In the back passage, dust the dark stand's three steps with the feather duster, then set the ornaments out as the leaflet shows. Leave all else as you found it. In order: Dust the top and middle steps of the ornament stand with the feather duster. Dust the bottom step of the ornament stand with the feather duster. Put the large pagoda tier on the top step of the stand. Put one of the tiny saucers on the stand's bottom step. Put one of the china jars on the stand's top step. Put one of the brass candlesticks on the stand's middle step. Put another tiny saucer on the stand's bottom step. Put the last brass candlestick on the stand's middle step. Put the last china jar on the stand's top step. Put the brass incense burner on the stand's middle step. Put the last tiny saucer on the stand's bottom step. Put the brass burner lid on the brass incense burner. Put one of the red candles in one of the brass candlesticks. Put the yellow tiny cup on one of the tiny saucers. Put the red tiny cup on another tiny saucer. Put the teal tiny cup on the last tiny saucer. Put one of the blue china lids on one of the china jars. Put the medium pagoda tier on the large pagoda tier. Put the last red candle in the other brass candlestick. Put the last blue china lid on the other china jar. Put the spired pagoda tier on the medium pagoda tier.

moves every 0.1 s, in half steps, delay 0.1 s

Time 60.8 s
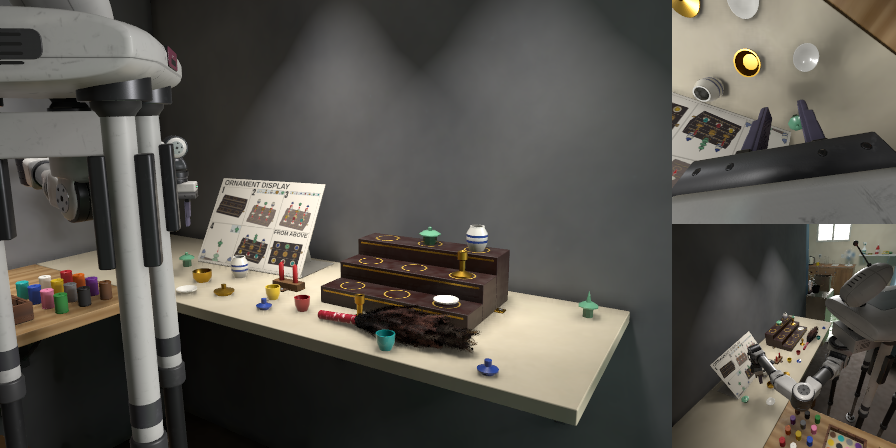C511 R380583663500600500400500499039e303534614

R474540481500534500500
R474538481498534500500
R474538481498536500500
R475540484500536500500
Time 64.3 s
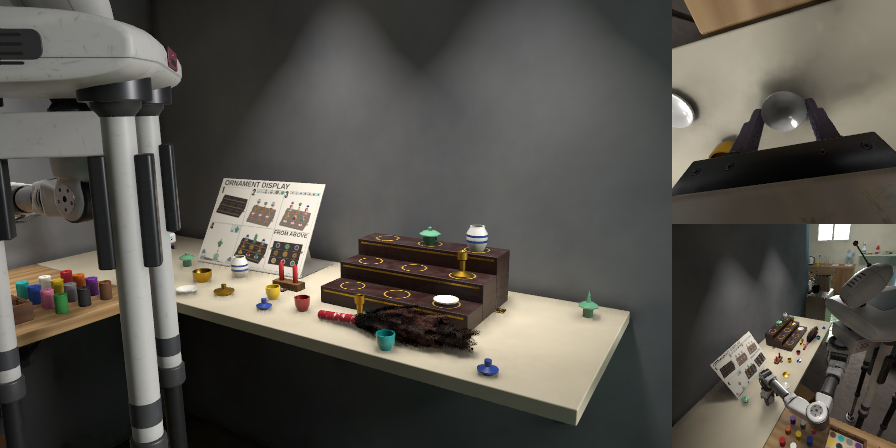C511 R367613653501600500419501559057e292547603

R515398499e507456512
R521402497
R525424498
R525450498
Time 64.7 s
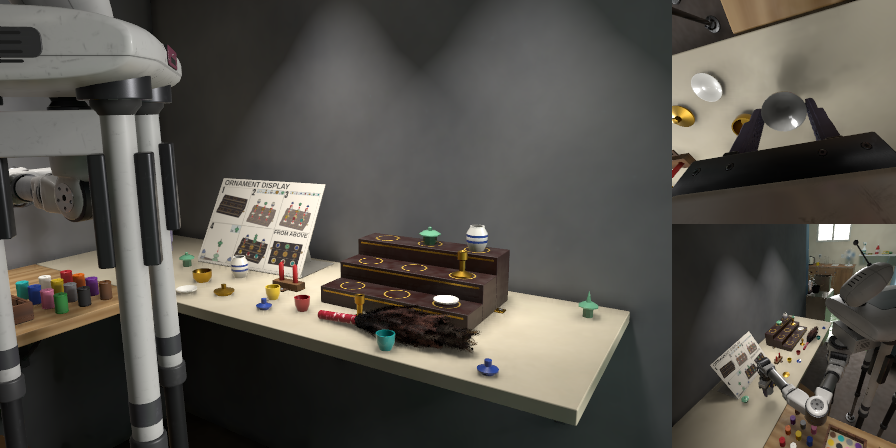C511 R371592653500600500419500559057e294538606

R516476500
R506492500
hold
hold
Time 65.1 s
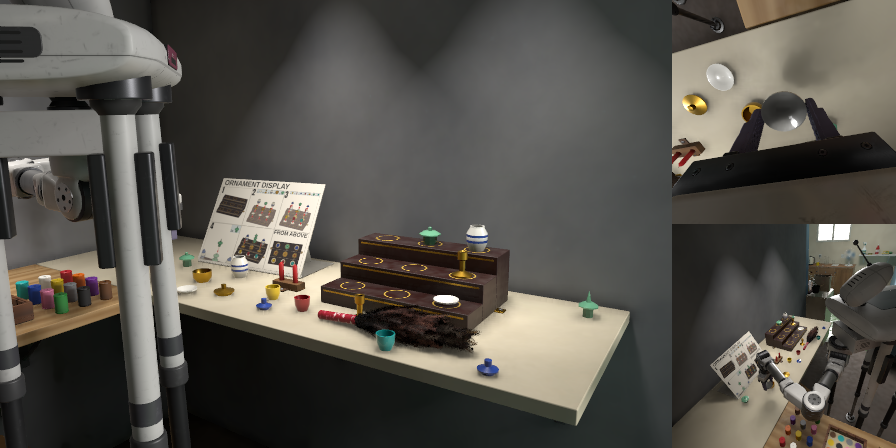C511 R374587653500600500419500559057e296536607

B500500499
B499498494
B497494485
B494490474
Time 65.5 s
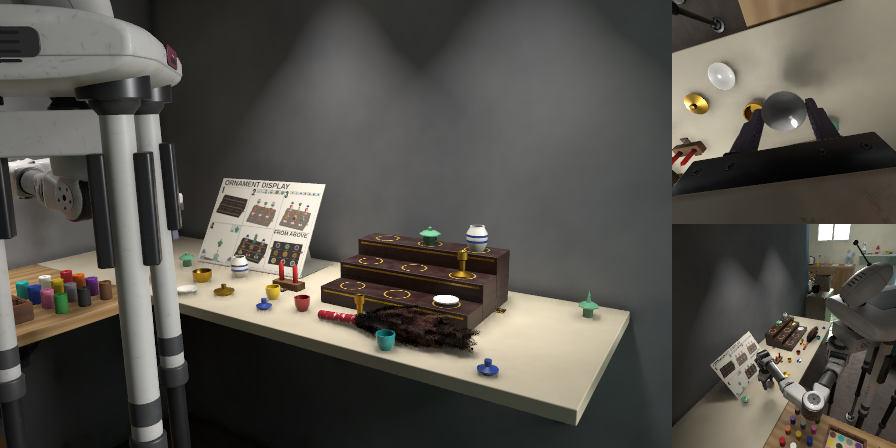C511 R377587653501600500420501560057e299536608

B492487464
B489484454
B487481445
B486478437
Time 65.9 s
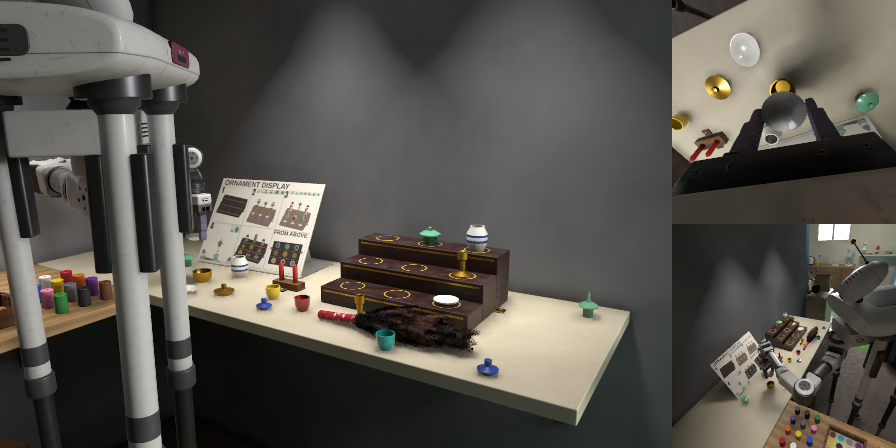C511 R405588648501600500429501570057e322536614

B485475431
B483474426
R500500500 B482473423
B482473422
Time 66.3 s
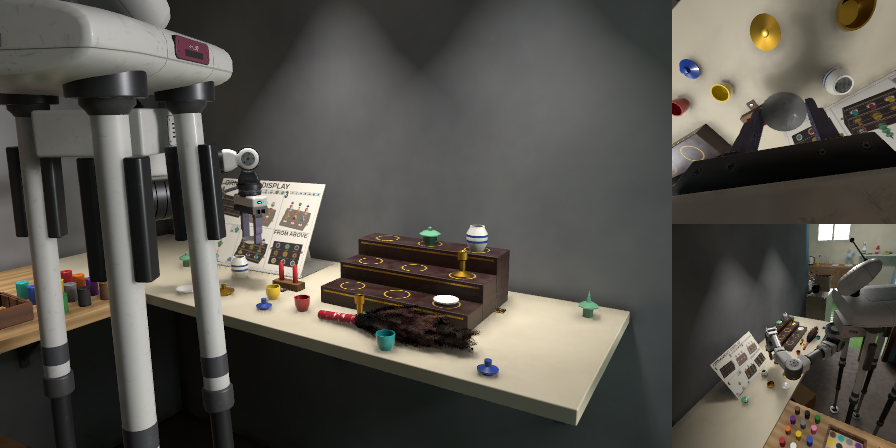C511 R450588632500600499445501584057e361536617

B482473422
B482473423
B482474425
B484476430
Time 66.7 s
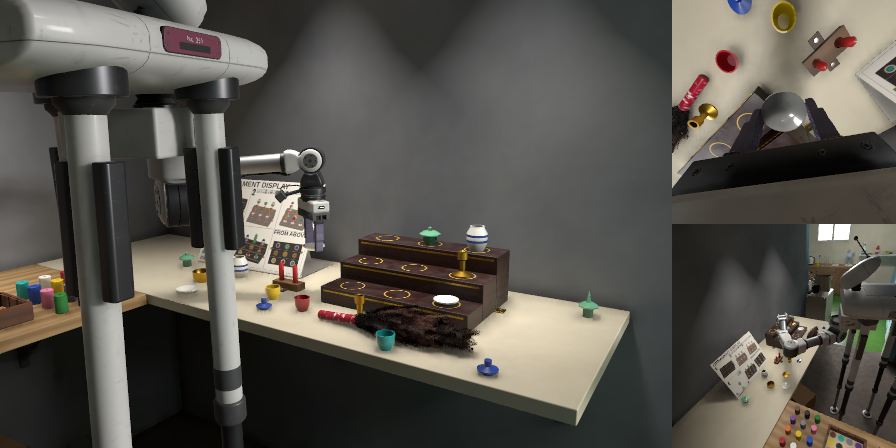C511 R488588609500600500463500593057e393536613

B486478437
B488481444
B489483452
B491486462
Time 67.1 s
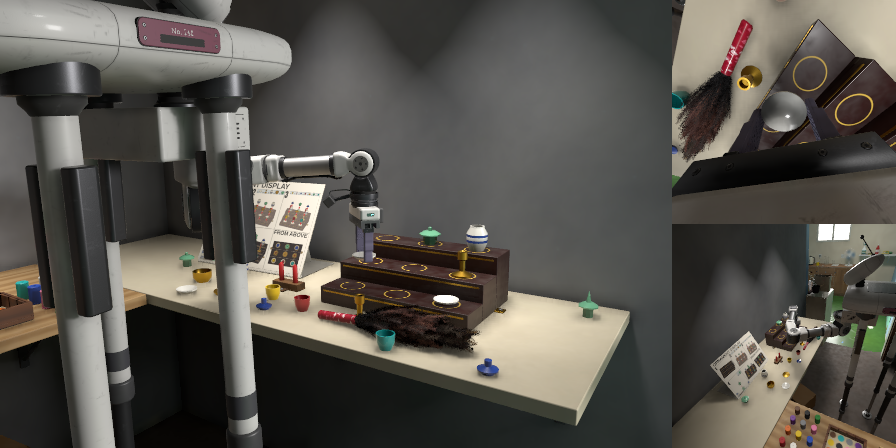C511 R520588579500600500482500598057e432536599

B494490472
B497494483
hold
hold
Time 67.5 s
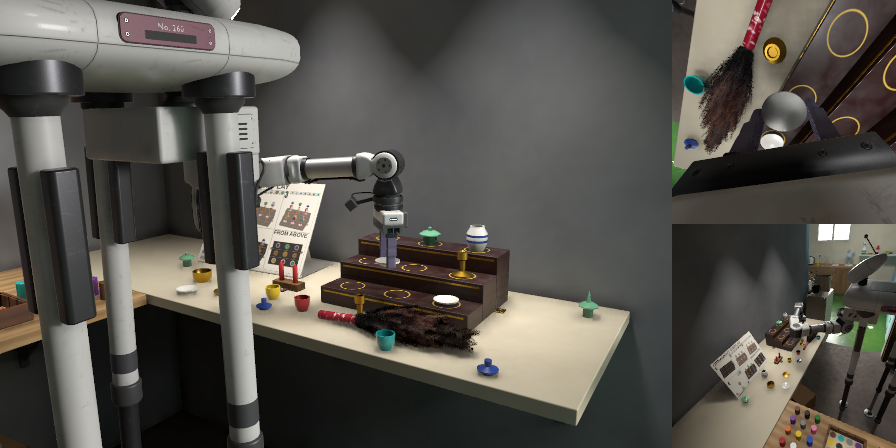C511 R528588569500600500488500599057e441536595

B500500500
R503504503500492500500
R507510506500482500500
R508516510500474500500
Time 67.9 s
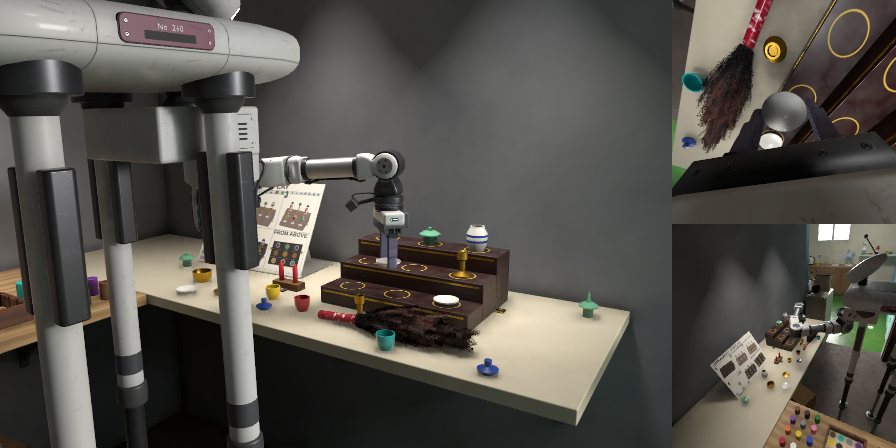C511 R528588570500600500484500599057e441536595

R507520512500468500500
R507520512500464500500
R508518510502462500500
R508516510502462500500
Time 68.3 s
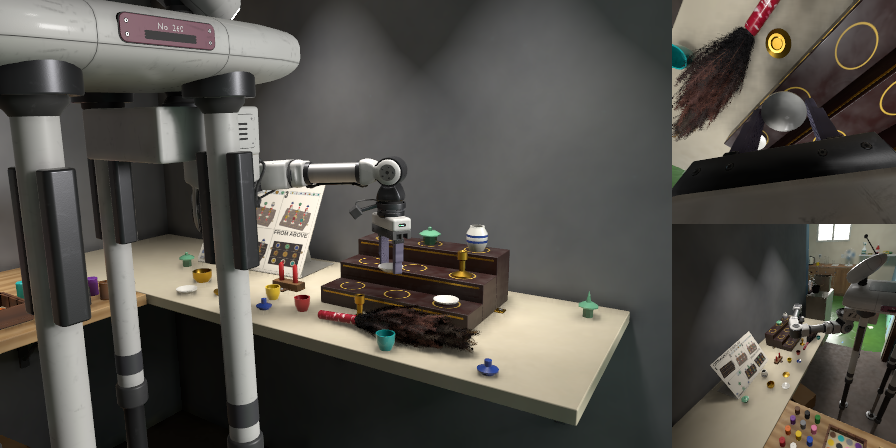C511 R530593572500600500457500590057e442538595

R508518510500464498500
R509518513500464498500
R509516513500464500500
R509516513500464500500
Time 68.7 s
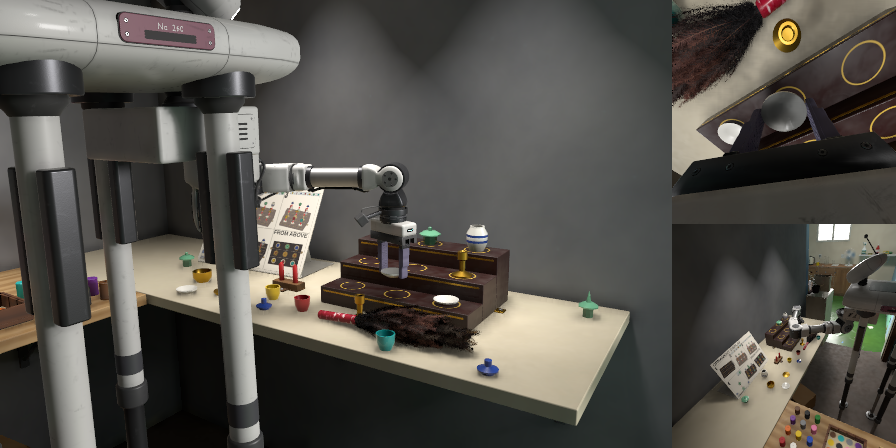C511 R532596574500600500437500578057e443539595

R509516515500464500500
R509512515500470500500
R509506513500480500500
R505502505500490500500
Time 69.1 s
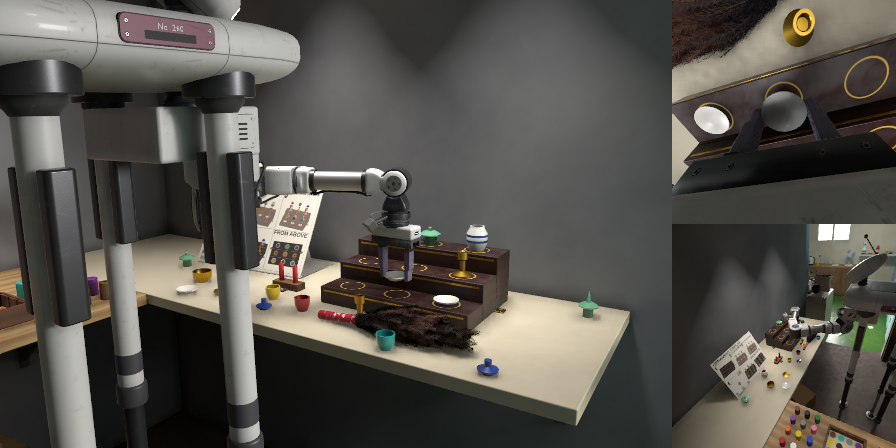C511 R534599578500600500420500560057e445540595

hold
R500500500
hold
R500502500
R500516500
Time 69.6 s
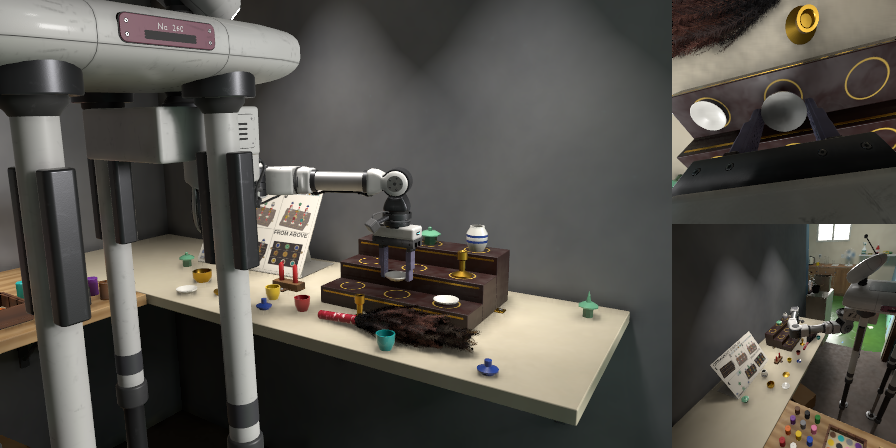C511 R534599578500600500419500559057e445540595

R500530500
R500536500
R502534500
R500526500
